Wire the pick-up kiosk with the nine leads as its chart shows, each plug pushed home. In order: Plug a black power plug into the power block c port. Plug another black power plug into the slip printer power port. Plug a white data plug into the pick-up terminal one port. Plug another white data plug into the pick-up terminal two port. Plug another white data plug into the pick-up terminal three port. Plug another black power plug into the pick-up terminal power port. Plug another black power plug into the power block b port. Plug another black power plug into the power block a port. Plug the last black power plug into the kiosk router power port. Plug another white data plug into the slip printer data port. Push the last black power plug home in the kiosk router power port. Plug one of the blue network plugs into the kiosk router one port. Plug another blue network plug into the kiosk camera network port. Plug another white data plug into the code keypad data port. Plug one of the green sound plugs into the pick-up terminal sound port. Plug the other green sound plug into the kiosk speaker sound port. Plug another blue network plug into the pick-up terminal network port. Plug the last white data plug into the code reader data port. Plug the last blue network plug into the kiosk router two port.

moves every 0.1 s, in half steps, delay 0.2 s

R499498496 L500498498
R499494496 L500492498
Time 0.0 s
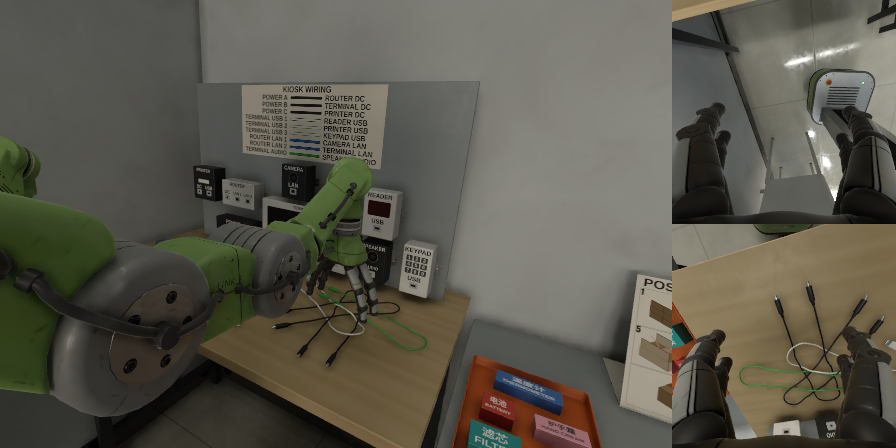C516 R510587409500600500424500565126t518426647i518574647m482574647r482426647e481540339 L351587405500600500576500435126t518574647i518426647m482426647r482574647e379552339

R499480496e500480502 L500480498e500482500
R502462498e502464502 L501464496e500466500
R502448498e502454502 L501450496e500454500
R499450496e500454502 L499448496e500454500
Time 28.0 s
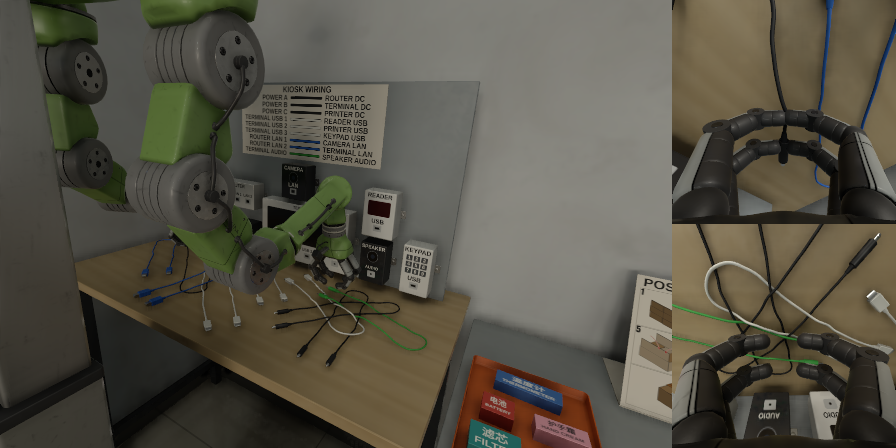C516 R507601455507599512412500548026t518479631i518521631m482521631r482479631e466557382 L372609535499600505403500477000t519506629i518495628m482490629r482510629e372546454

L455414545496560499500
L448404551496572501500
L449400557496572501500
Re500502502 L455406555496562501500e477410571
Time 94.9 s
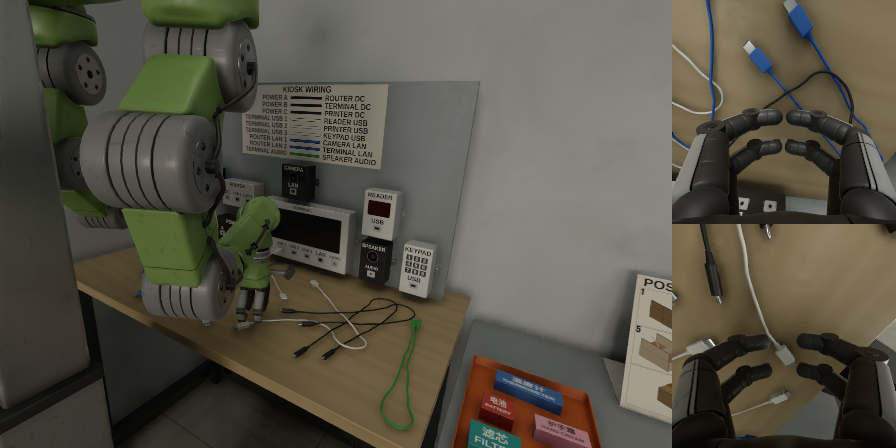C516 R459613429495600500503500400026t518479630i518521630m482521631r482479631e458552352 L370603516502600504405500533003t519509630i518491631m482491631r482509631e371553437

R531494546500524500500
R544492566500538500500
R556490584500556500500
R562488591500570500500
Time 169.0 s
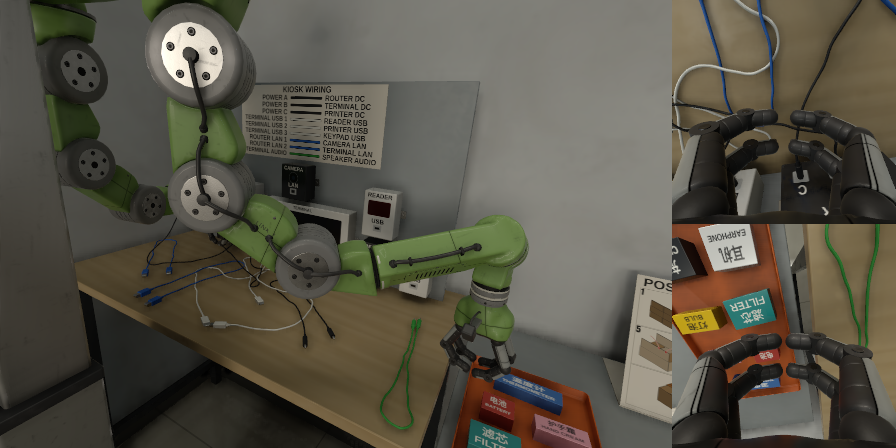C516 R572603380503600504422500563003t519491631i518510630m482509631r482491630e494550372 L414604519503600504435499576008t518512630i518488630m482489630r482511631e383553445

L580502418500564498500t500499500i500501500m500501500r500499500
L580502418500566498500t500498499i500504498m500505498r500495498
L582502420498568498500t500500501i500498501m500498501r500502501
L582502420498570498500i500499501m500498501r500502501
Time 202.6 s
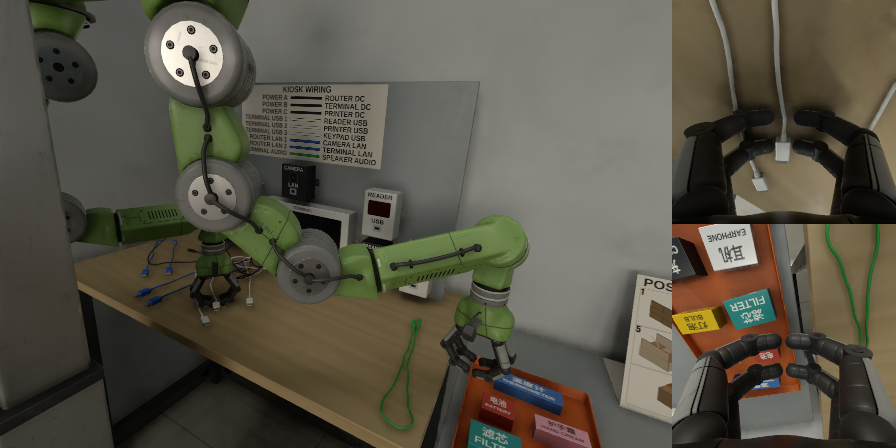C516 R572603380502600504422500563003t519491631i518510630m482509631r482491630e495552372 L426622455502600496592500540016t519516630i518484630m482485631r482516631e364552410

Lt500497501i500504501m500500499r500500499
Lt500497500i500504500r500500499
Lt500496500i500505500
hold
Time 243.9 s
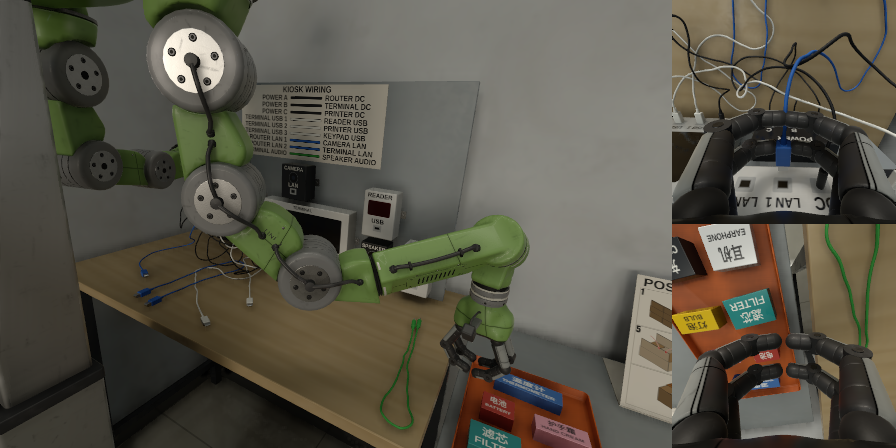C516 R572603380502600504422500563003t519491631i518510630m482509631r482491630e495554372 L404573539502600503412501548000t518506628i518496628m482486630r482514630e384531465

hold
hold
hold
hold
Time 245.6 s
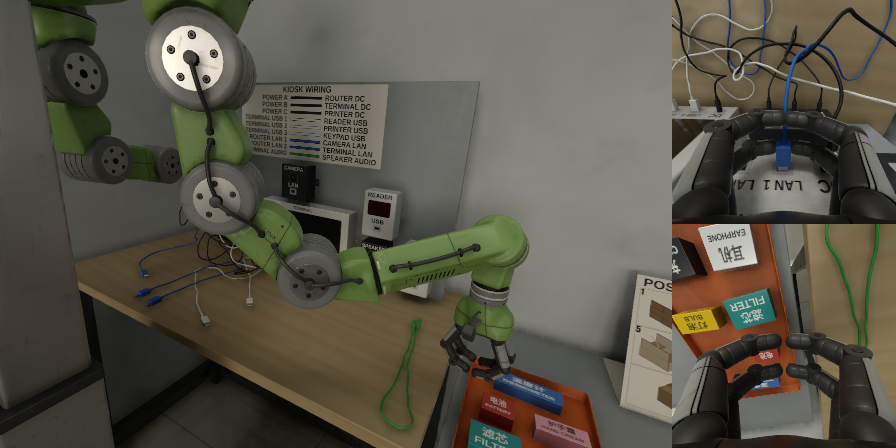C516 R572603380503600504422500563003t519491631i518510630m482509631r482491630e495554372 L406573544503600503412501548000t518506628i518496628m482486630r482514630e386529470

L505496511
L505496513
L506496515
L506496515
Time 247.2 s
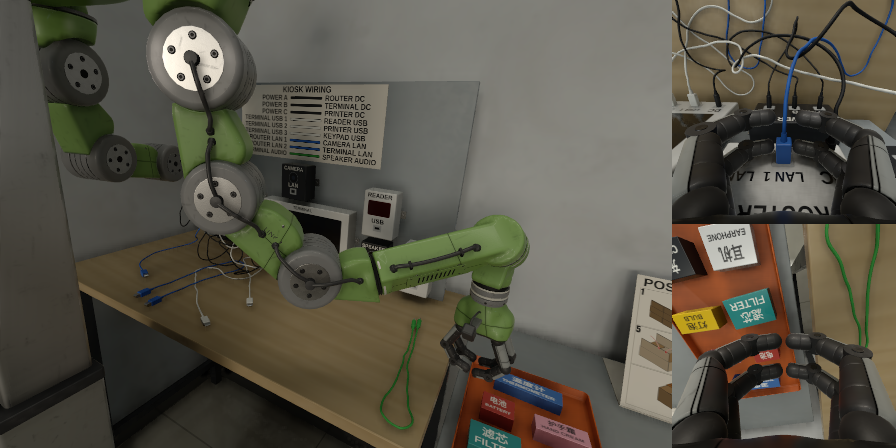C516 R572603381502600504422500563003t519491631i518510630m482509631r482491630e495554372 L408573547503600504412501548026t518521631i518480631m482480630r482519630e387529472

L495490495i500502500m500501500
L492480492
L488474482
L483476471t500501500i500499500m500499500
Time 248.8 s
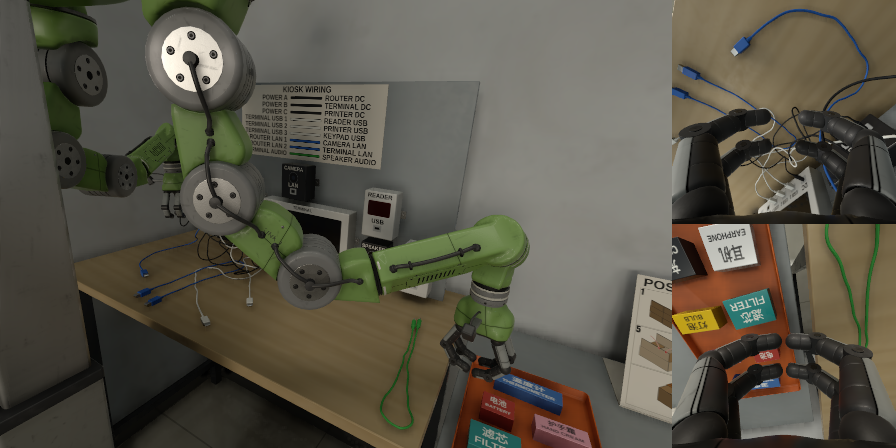C516 R572603380503600504422500563003t519491631i518510630m482509631r482491630e495555372 L374581512506600500509500600026t518521631i518479631m482479631r482521630e372535437

L436568461500586502500
L436576461498580502500
L441574464500564500500
L448568469500546500500
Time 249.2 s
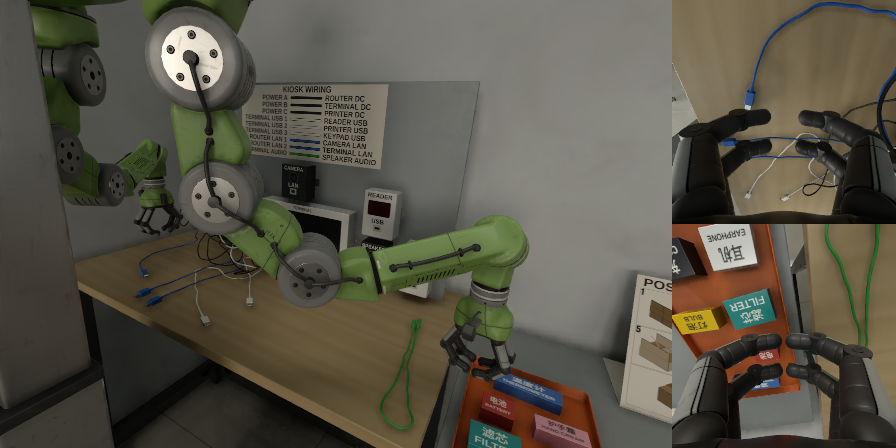C516 R572603380503600504422500563003t519491631i518510630m482509631r482491630e495554372 L361595504504600497565500576026t518521631i518479631m482479631r482521630e370539431

L457562473500524502500
L466556479
L479546488
L491532496
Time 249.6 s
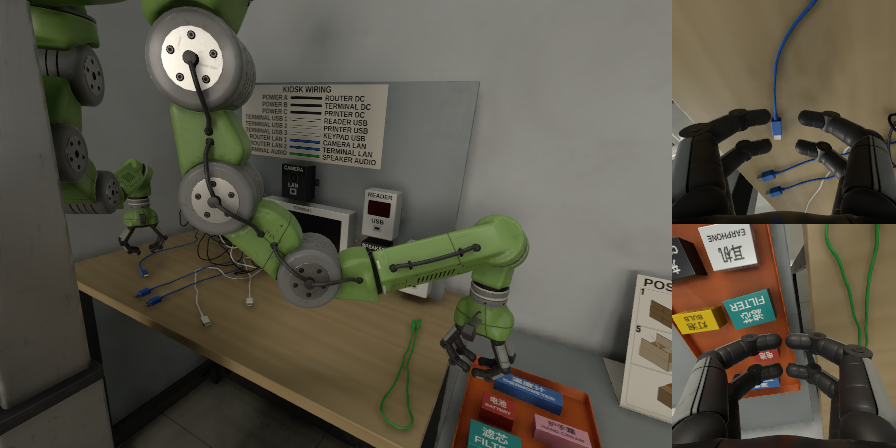C516 R572603380503600504422500563003t519491631i518510630m482509631r482491630e495554372 L351610498503600495580500560026t518521631i518479631m482479631r482521630e369543427

L498518498
hold
hold
L498498498
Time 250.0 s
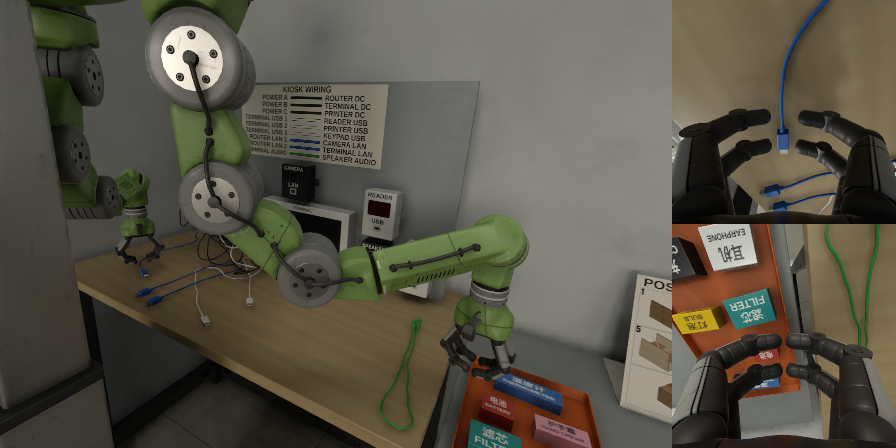C516 R572603380503600504422500563003t519491631i518510630m482509631r482491630e495554372 L351614498503600496580500561026t518521631i518479631m482479631r482521630e369544427

L497500497
L499506494500498500500
L502514491500496500500
L506520488500492500500
L506524488500490498500
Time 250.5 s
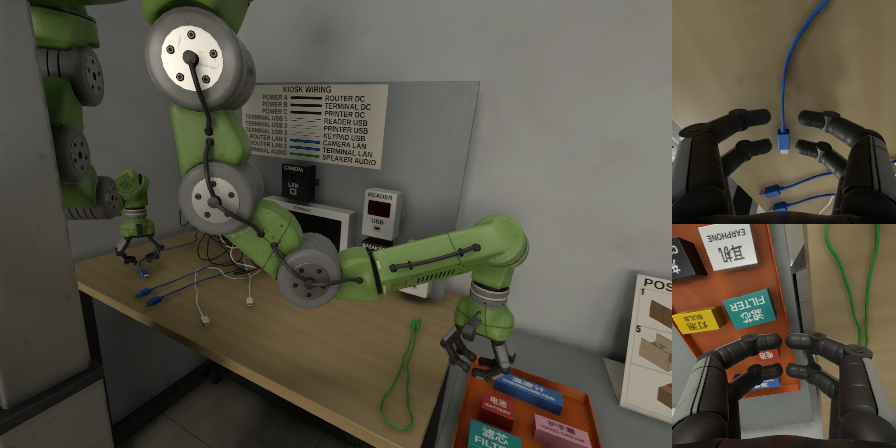C516 R572603380503600504422500563003t519491631i518510630m482509631r482491630e495554372 L351614498503600496579500561026t518521631i518479631m482479631r482521630e369545426

L502526491
L501526494
L501524496
L500520498
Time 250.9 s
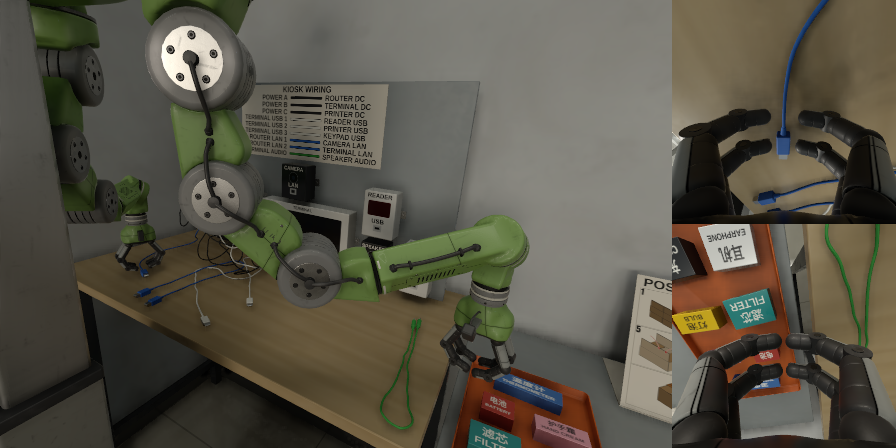C516 R572603380503600504422500563003t519491631i518510630m482509631r482491630e495554372 L352620496504600495576500565026t518521631i518479631m482479631r482521630e370547425

hold
L498508498500500500500t500496501i500504501m500505500r500495500
hold
Lm500505500
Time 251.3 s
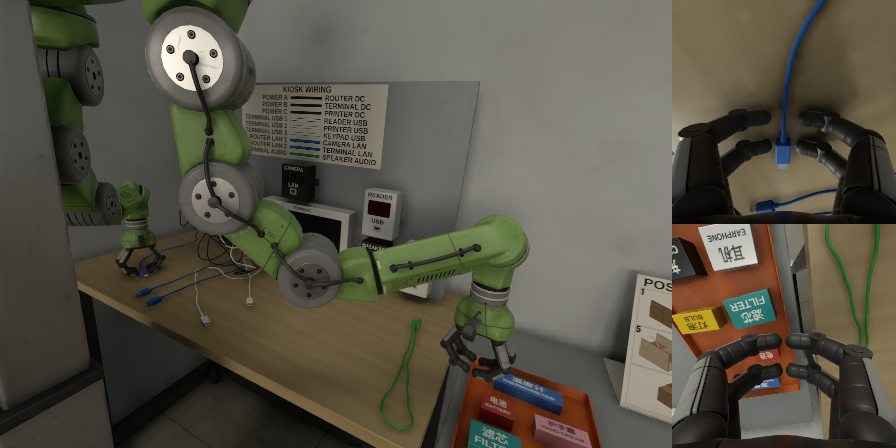C516 R572603380502600504422500563003t519491631i518510630m482509631r482491630e495554372 L353622496504600496576500565025t518521630i518479630m482479631r482521630e370547425

Lt500498501i500504501m500505500r500495500
Lt500498501i500504501m500505500r500495500
Lt500498501i500504501m500501500r500499500
Lt500497501i500504501r500501500
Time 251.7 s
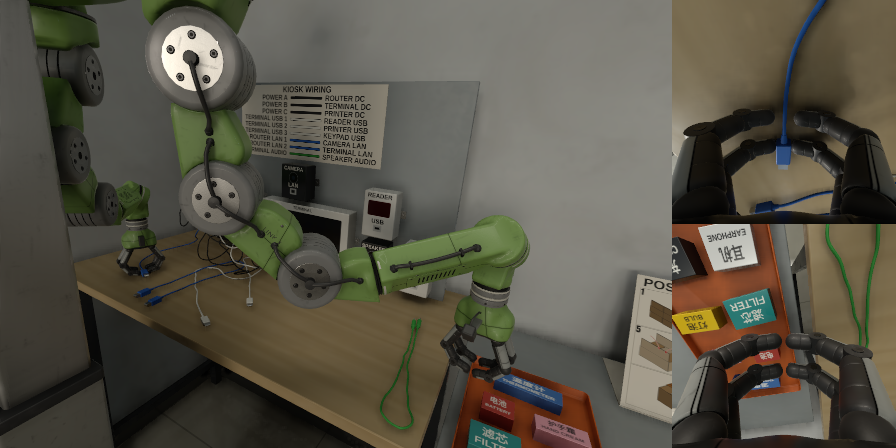C516 R572603380502600504422500563003t519491631i518510630m482509631r482491630e495554372 L352622496503600497576500565017t518516630i518484630m482485631r482516631e370548425

Lt500497501i500504501
Lt500497501i500504501
Lt500497501i500504501
Lt500497501i500504501
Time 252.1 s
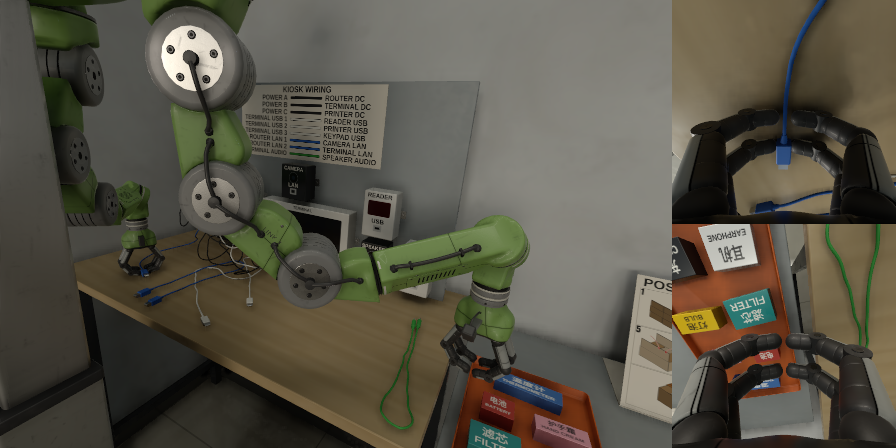C516 R572603380502600504422500563003t519491631i518510630m482509631r482491630e495554372 L352622496503600497576500565008t518513630i518489630m482485631r482516631e370548425

Lt500497501i500504501
Lt500497501i500504501
Li500504501
L499508496t500497500i500505500
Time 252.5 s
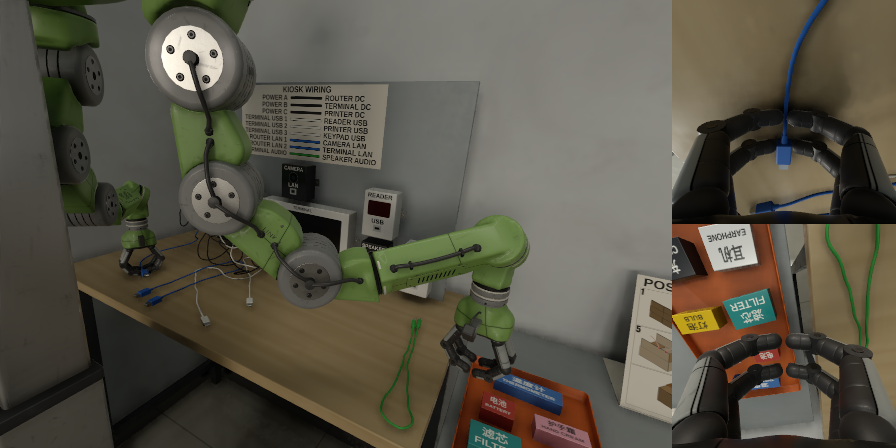C516 R572603380502600504422500563003t519491631i518510630m482509631r482491630e495554372 L352622496503600497576500565001t518509630i518492630m482485631r482517631e370548425

Lt500497500
Lt500501500i500501500m500501499r500499499
Lt500493495i500512492m500514492r500486492
Lt500486489i500523482m500525483r500475483
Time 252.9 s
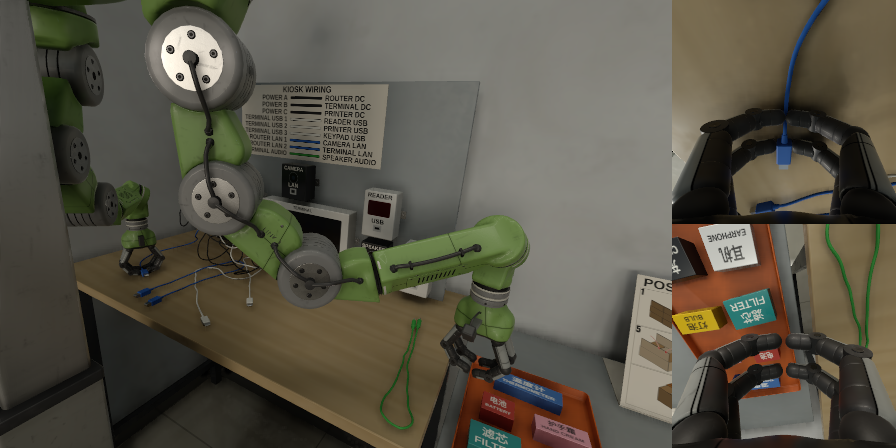C516 R572603380502600504422500563003t519491631i518510630m482509631r482491630e495554372 L352622496503600497576500565000t518509630i518493631m482485631r482517631e370548425

Lt500480484i500529474m500530475r500469476
Lt500482486i500527477m500530476r500470477
Lt500483488m500530477
Li500525478
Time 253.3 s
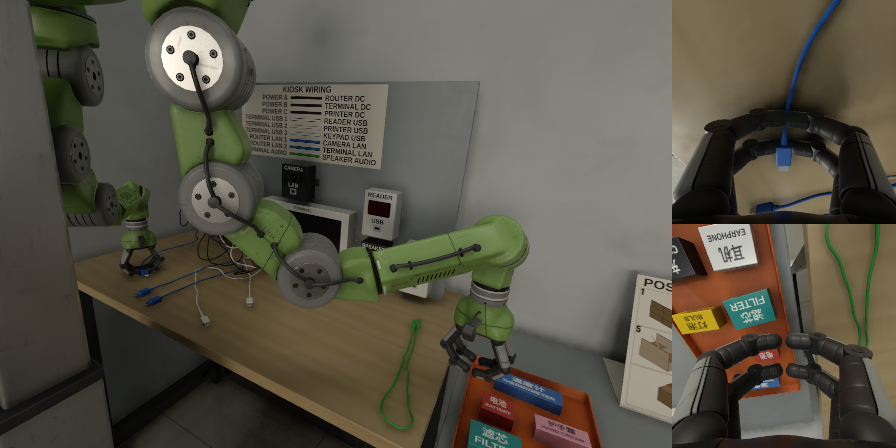C516 R572603380503600504422500563003t519491631i518510630m482509631r482491630e495554372 L352622496504600496576500565000t518506627i518497628m482487630r482515629e370548425

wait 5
L499498496
L499488496
L498474498
L498460498i500526478
L498456498
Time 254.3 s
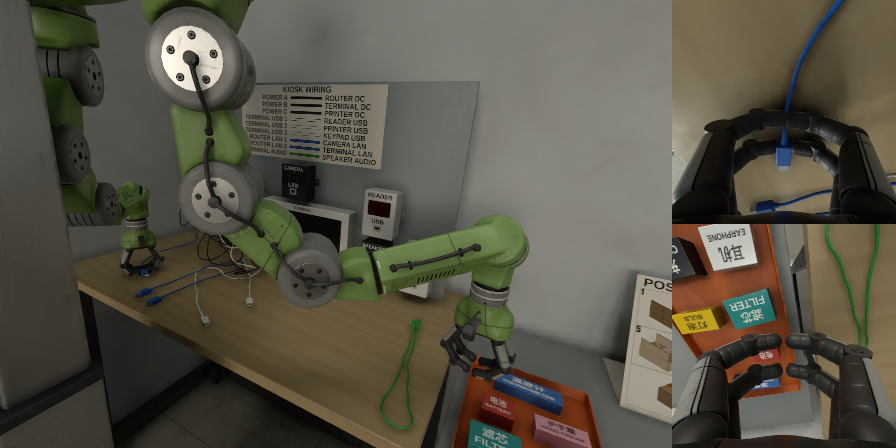C516 R572603381503600504422500563003t519491631i518510630m482509631r482491630e495554372 L353620495504600496576500565000t518506628i518497628m482487630r482515629e370547424

L498460500
L498472498t501483487
hold
hold
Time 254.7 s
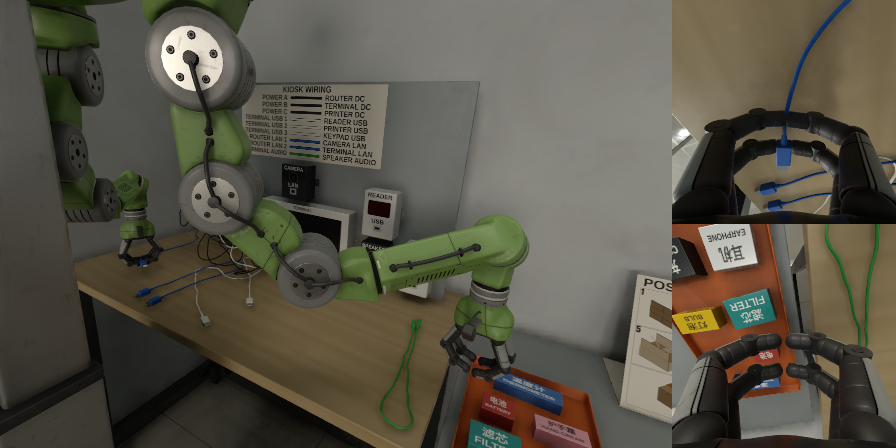C516 R572603380503600504422500563003t519491631i518510630m482509631r482491630e495554372 L352613495504600496576500565000t518506628i518497628m482487630r482515629e370544424

hold
hold
L496494509500496500500
L491488525500492500500
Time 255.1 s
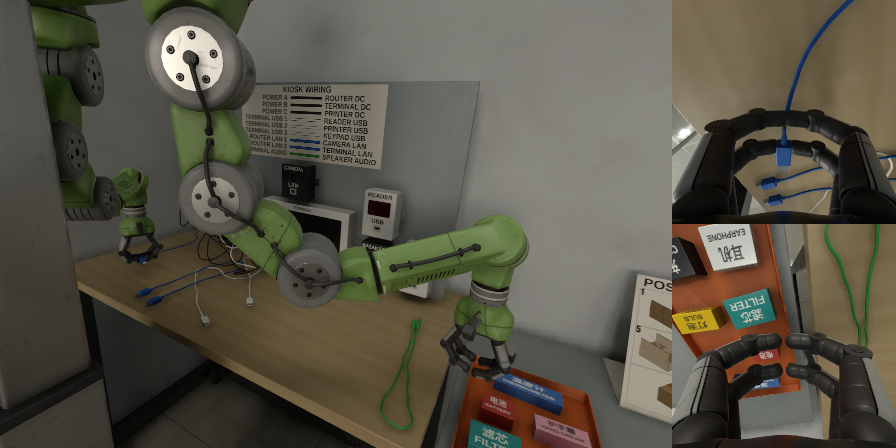C516 R572603380503600504422500563003t519491631i518510630m482509631r482491630e495554372 L352612495504600496576500565000t519506628i518497628m482487630r482515629e370544424

L486478548500484500500
L488468566500474500500
L509452576502464500500
L536440570502456500500
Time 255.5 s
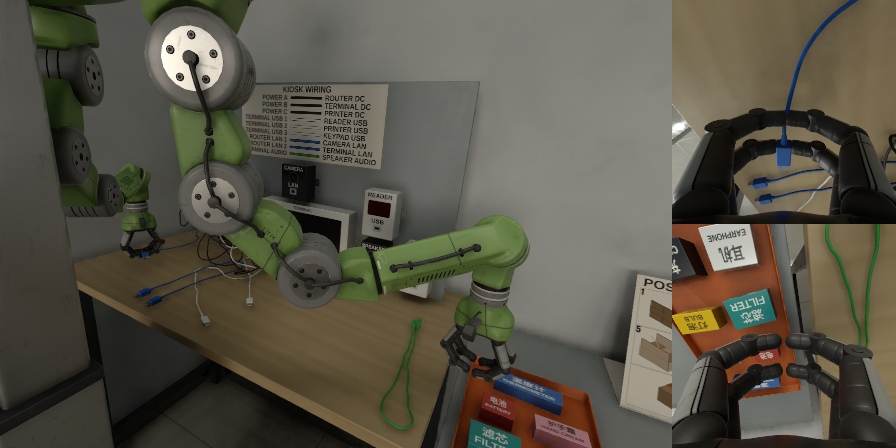C516 R572603380503600504422500563003t519491631i518510630m482509631r482491630e495554372 L351607505504600496568500574000t519506628i518497628m482487630r482515629e368543433

L569438540500448500500
L592440506500442500500
L605446484500438498500
L610448479502434498500
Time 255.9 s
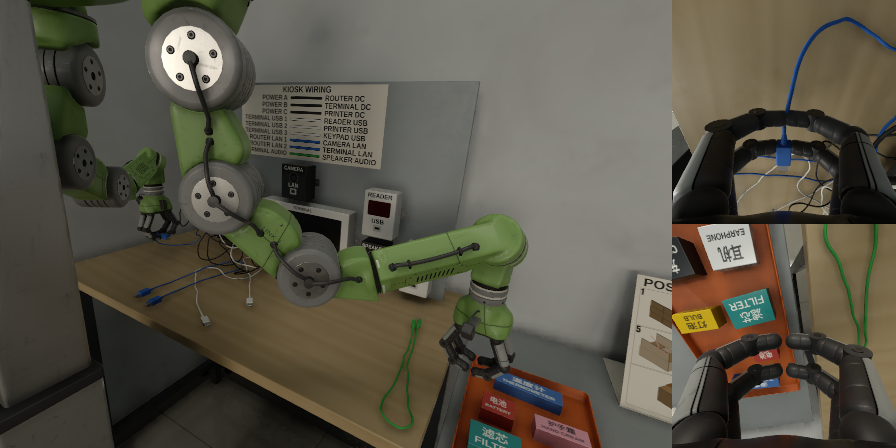C516 R572603381503600504422500563003t519491631i518510630m482509631r482491630e495554372 L364596514505600498537500593000t519506628i518497628m482487630r482515629e369541439

L610450477500432498500
L610450477500432498500
L610452479499432496500
L612452480499432496500
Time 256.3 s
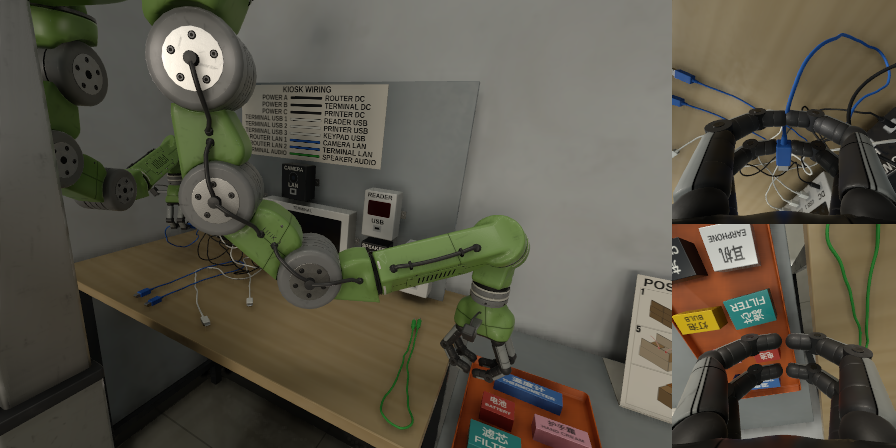C516 R572603380503600504422500563003t519491631i518510630m482509631r482491630e495554372 L387584509505600501488499599000t519506628i518497628m482487630r482515629e374541435

Re500502500 L614450480500434498500e529482512
L616450480500436498500e533472517
Re500500500 L614450480499440496500e537464518
L615450482499444496500
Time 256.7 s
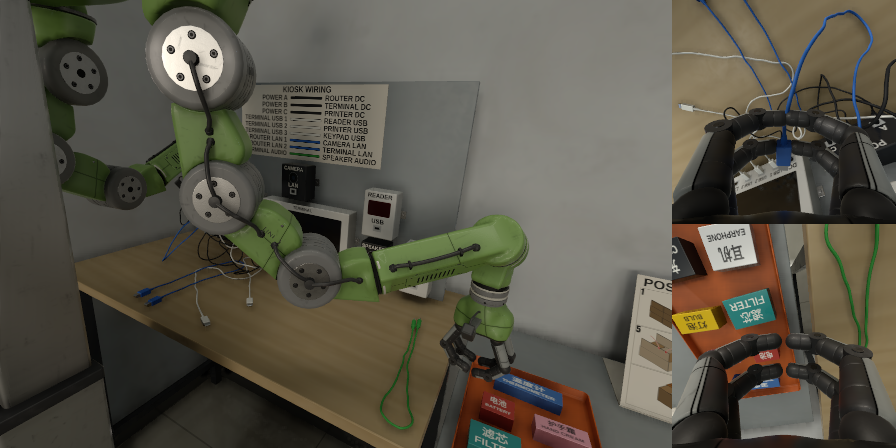C516 R572603380503600504422500563003t519491631i518510630m482509631r482491630e495554372 L411574506504600504443499582000t519506628i518497628m482487630r482514629e380538436

L613450482500450498500
Re500502500 L609452485500456498500e556464530
Re500504500 L598456490500468498500e553460527
Re502504500 L583462493500482498500e549462524
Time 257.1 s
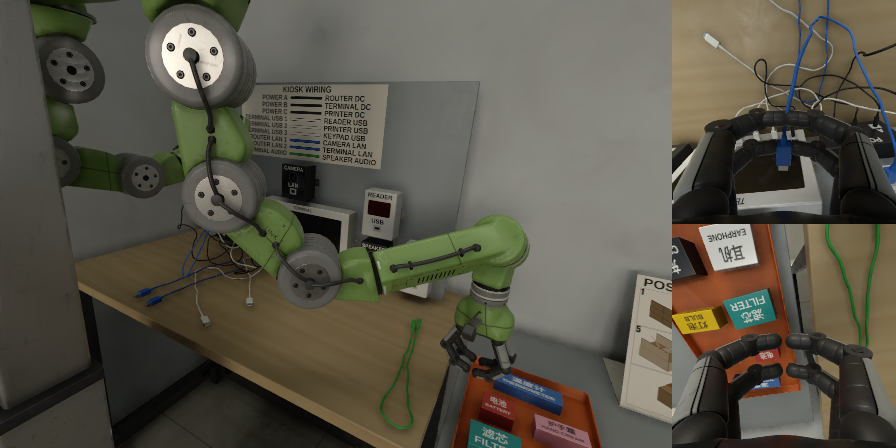C516 R572603380503600504422500563003t519491631i518510630m482509631r482491630e495554372 L436564502503600505417499556000t519506628i518497628m482487630r482514629e391531442

Re502504500 L570468502500492498500e545466525
Re502504500 L560474511e541466526
Re502504500 L553482525e537466528
L545488535e536472533
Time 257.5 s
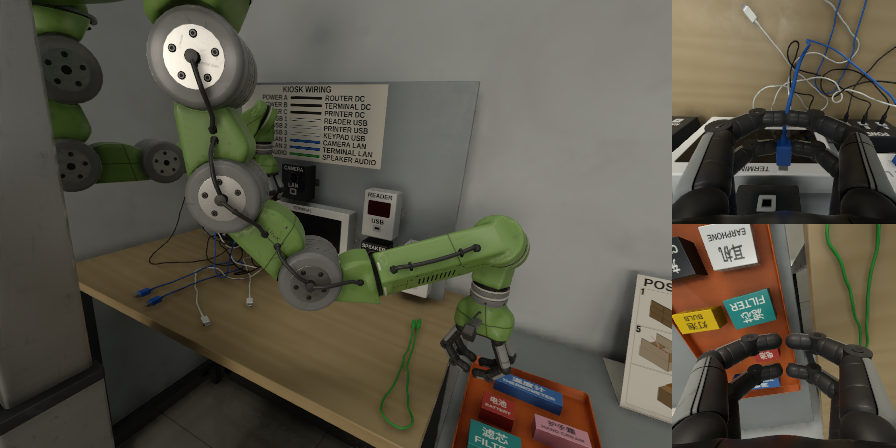C516 R572603380503600504422500563003t519491631i518510630m482509631r482491630e495555372 L452558502502600505412499548000t519506628i518497628m482487630r482514629e401522447

L531494536e528484531
L517500529e517494523
L504500518
hold
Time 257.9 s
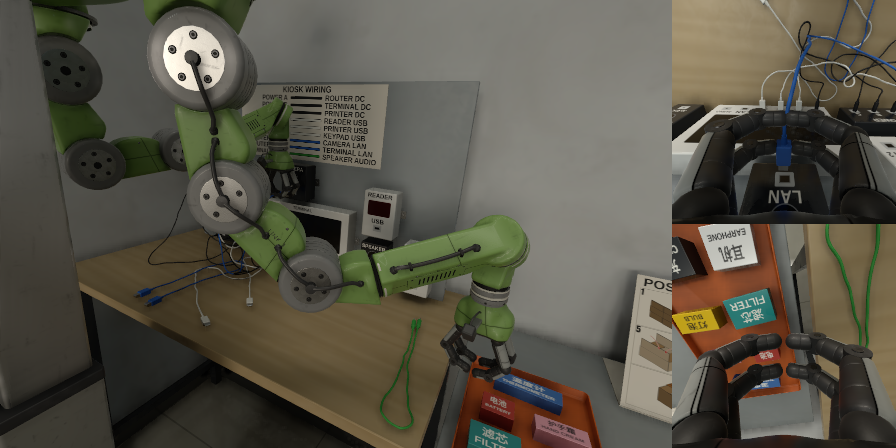C516 R572603380503600504422500563003t519491631i518510630m482509631r482491630e495556372 L460556509502600505412499548000t519506628i518497628m482487630r482514629e407518453

hold
L496500499502500498500
L496500499
hold
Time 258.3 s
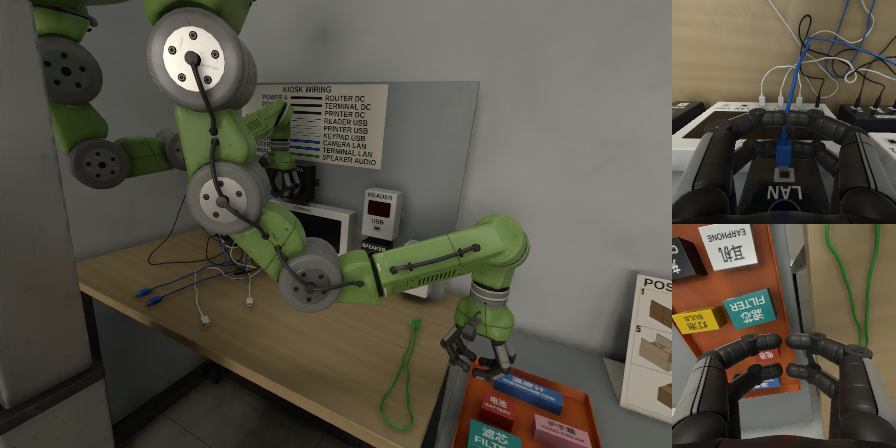C516 R572603380503600504422500563003t519491631i518510630m482509631r482491630e495556372 L460556510503600505412500548000t519506628i518497628m482487630r482514629e408518454

hold
hold
hold
hold
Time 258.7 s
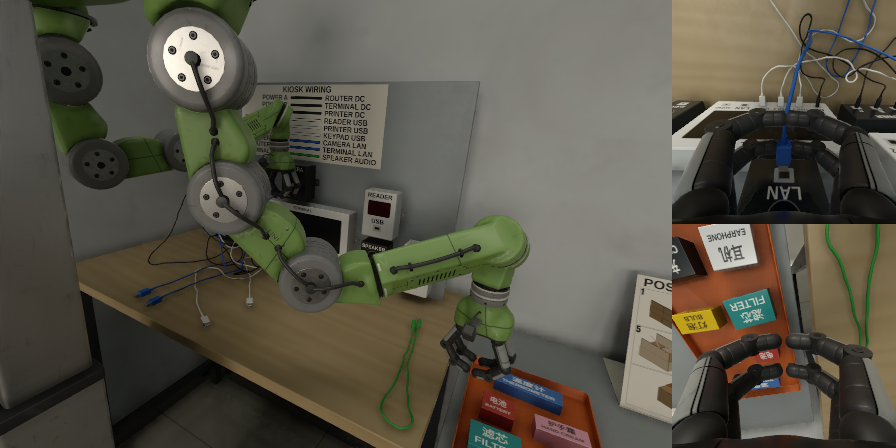C516 R572603380502600504422500563003t519491631i518510630m482509631r482491630e495556372 L460557510503600505412500548000t519506628i518497628m482487630r482514629e407518454

L496496499
hold
hold
hold
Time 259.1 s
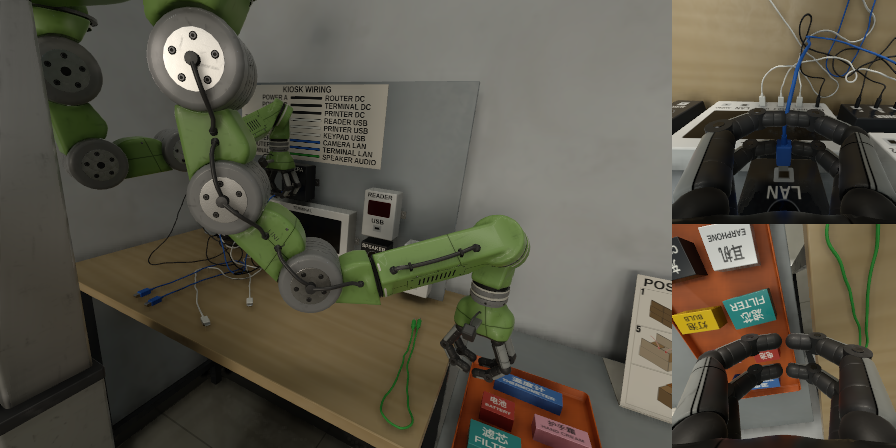C516 R572603380503600504422500563003t519491631i518510630m482509631r482491630e495556372 L460556510503600505412500548000t519506628i518497628m482487630r482514629e407518454

hold
hold
hold
hold
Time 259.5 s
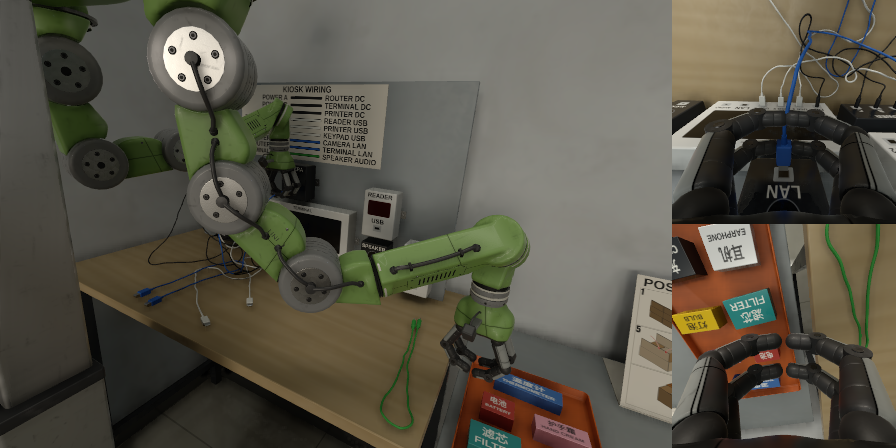C516 R572603380502600504422500563003t519491631i518510630m482509631r482491630e495556372 L460556510503600505412500548000t519506628i518497628m482487630r482514629e407518454

hold
hold
hold
hold
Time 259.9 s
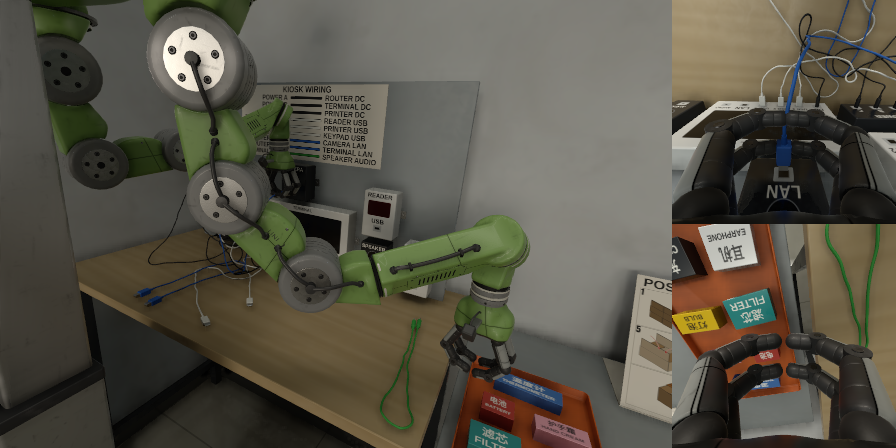C516 R572603380503600504422500563003t519491631i518510630m482509631r482491630e495556372 L460556510503600505412500548000t519506628i518497628m482487630r482514629e407518454

hold
hold
L499500504
L500500508
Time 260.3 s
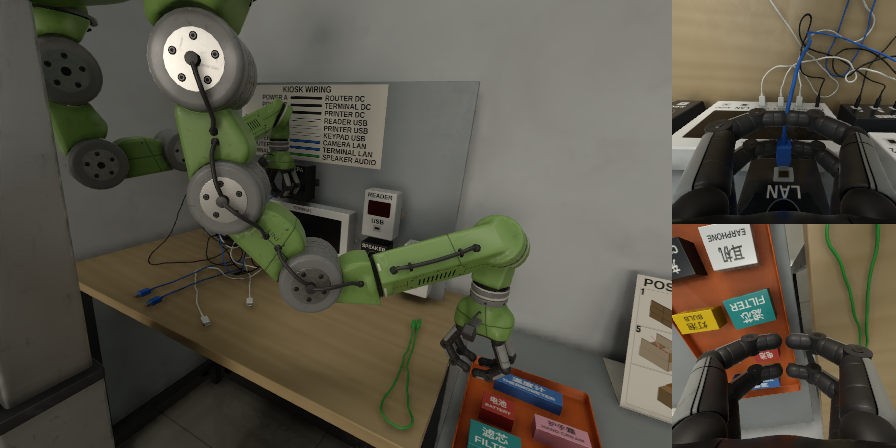C516 R572603380503600504422500563003t519491631i518510630m482509631r482491630e495556372 L460556510503600505412500548000t519506628i518497628m482487630r482514629e407518454

L500498508
L501500506
L501498506
L501498506
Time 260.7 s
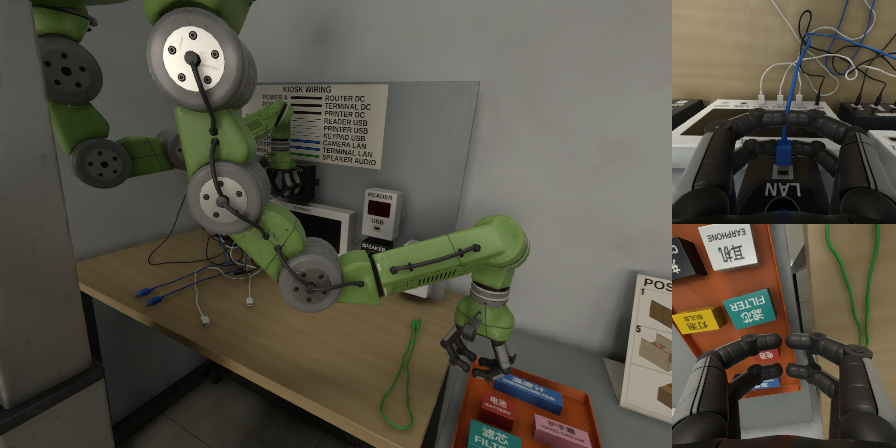C516 R572603380503600504422500563003t519491631i518510630m482509631r482491630e495556372 L461556512503600505412500548000t519506628i518497628m482487630r482514629e408518455

L499500506
L502500508
L502498508
L502498508
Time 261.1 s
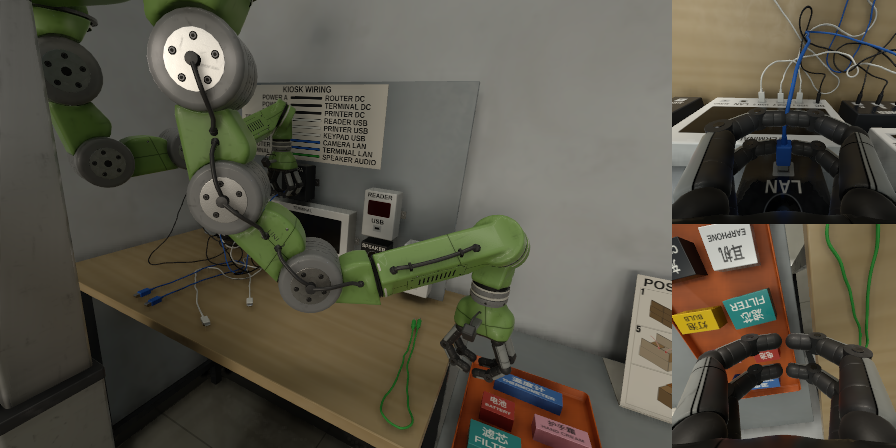C516 R572603380503600504422500563003t519491631i518510630m482509631r482491630e495556372 L462556513503600505412500548000t519506628i518497628m482487630r482515629e409517456

L502498510
L503498512
L503498512
L503496514
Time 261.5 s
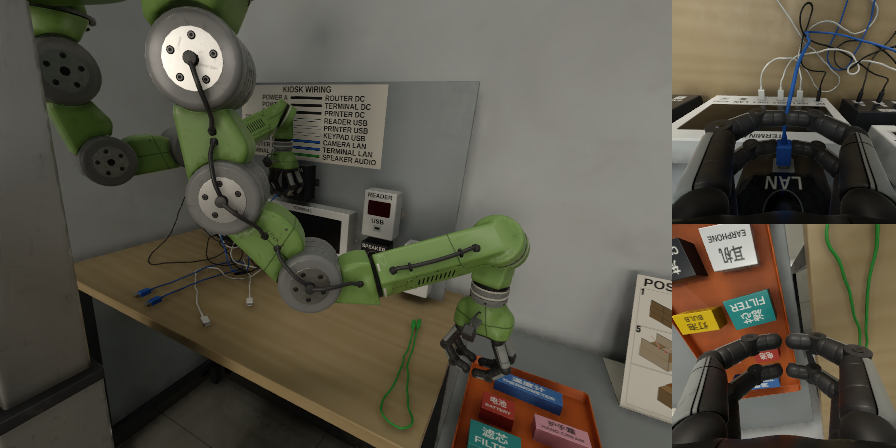C516 R572603380503600504422500563003t519491631i518510630m482509631r482491630e495556372 L463556514503600505412500548000t519506628i518497628m482487630r482515629e410517458

L506496515
L506496515m500531476r500470477
L503496512
hold
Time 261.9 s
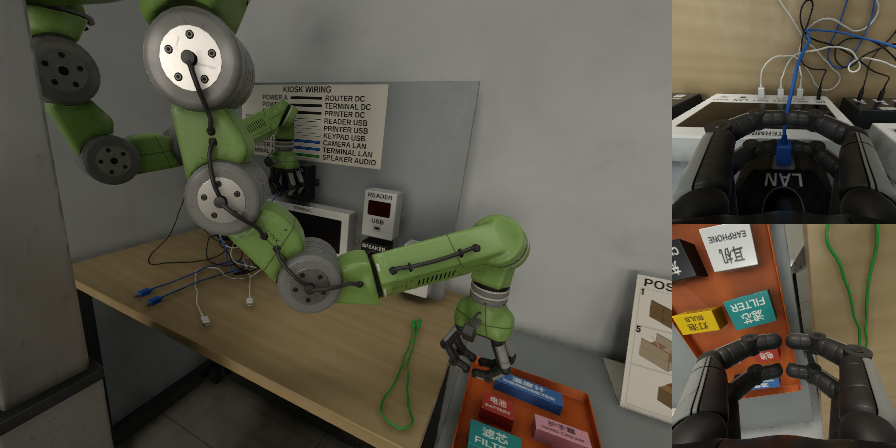C516 R572603380503600504422500563003t519491631i518510630m482509631r482491630e495556372 L463556516503600505412500548000t519506628i518497628m482487630r482515630e411516459

hold
hold
R492500510500494500500t500497500i500503500m500503500r500497500 L499498506m500530476r500470477
R480500521500486500500t500491500i500508500m500508500r500492500 L498500502t499489492i500518485m500523483r500476484
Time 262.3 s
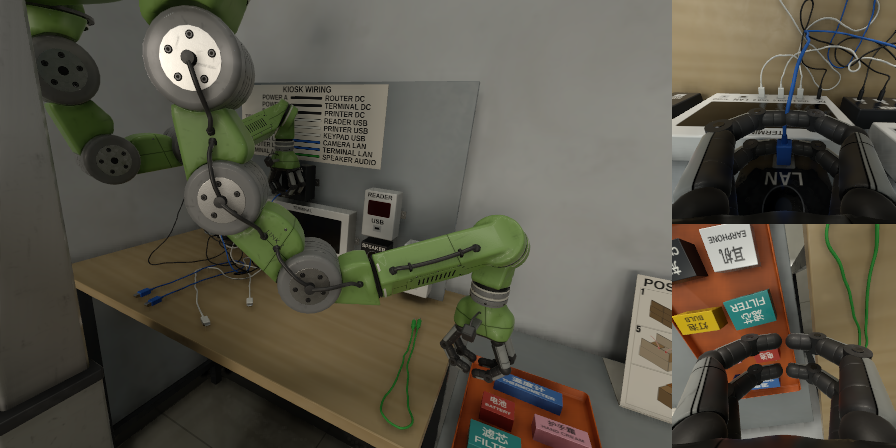C516 R572603380503600504422500563003t519491631i518510630m482509631r482491630e495556372 L463556516503600505412500548000t519506628i518497628m482487630r482515630e411516459

R462500539500474500500t500489500i500511500m500511500r500489500 L498500500t500503499i500499497m500507495r500492495
R447500555500458498500 Lt500513503i500485502m500495500r500504500
R433500567500440498500 Lt500514504i500482503m500493501r500506501
R427502574500424500500 Lt500513503i500482503m500492501r500506501
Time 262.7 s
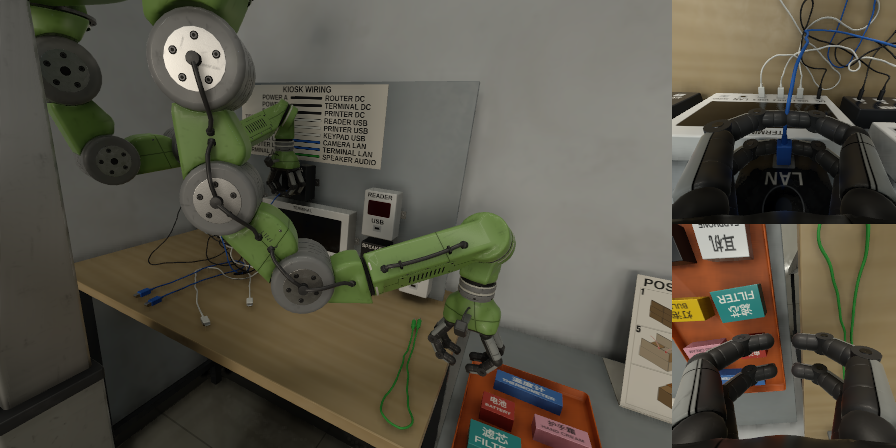C516 R564603389503600504409501542024t519480631i518520630m482520631r482481631e489557374 L463556516503600506412500548007t519514629i518490629m482485630r482516629e411517459

R429502576500418502500 Lt500505500i500492501r500504501
R434502572500416502500 L495496497t500500499i500498500m500498500r500501500
R436500572502414502500 L494486493i500502500
R440500571502412500500 L491476490m500501500
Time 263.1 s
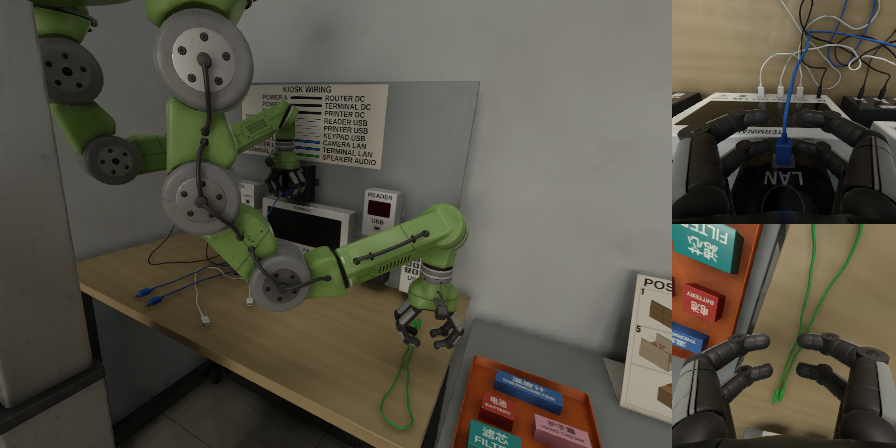C516 R551604404500600504400500491026t519479631i518521630m482521631r482479631e480559377 L464556516503600505412500548027t519522630i518478631m482479631r482521630e411516459

R442500571502414500500 L487472480
R444502570500414500500 L479476470
R444502568500414502500 L460482460
R444500570502414502500 L439488458
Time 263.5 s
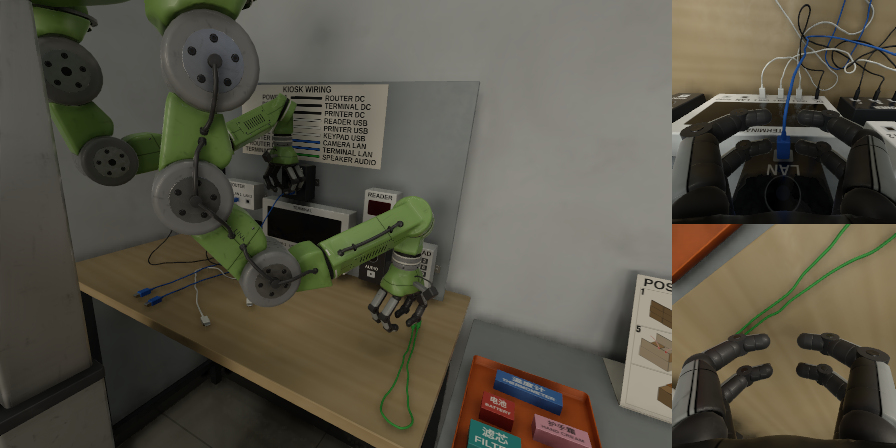C516 R539605419497600503425500433026t519479631i518521630m482521631r482479631e475558379 L461552512504600506412500548024t519520630i518480631m482480631r482520630e409515456

R440500571502414500500 L417496476
R438498572502414500500 L400500500
R438498572502414500500 L384502522498496502500e449512493
R436500570500414502500 L377504534t500498500i500503500m500503500r500498500e452518505
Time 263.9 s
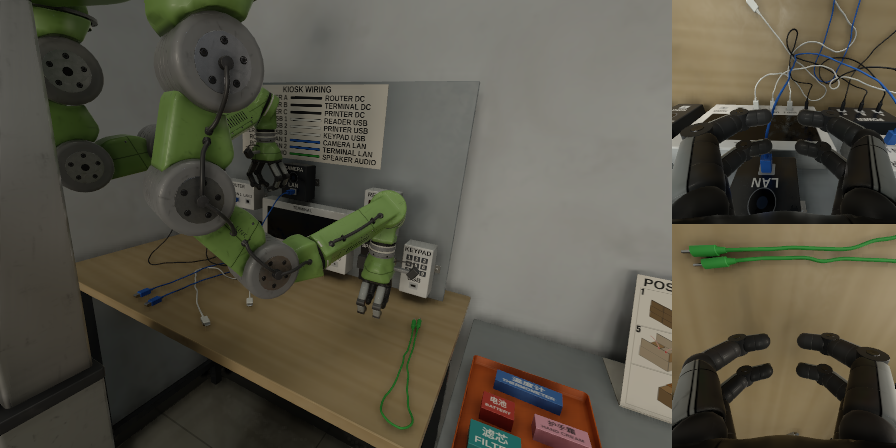C516 R527605434496600501480500402026t519479631i518521630m482521631r482479631e473556383 L446550508504600506412501548024t519520630i518480631m482480631r482520630e398516448

R431500567500414502500 L375506539498494502500t500496500i500505500m500505500r500495500e455518508
R424500561502414500500 L375506539498494502500t500496500i500505500m500505500
R415502552502414500500 L375506535498494502500t500496500i500505500m500505500r500495500
R405502544500414502500 L374506531498494502500t500497500i500505500m500505500r500495500
